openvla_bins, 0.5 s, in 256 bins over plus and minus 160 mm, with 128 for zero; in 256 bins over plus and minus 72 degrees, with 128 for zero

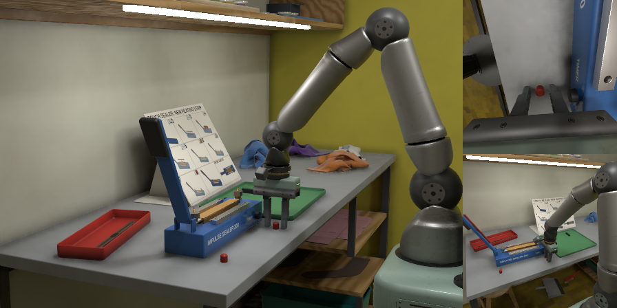R 113 176 1589, -1 99 17, -91 -8 41, 33. Camera 452, 1 -99 -17

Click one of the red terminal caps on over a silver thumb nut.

128 128 128 128 128 128 0
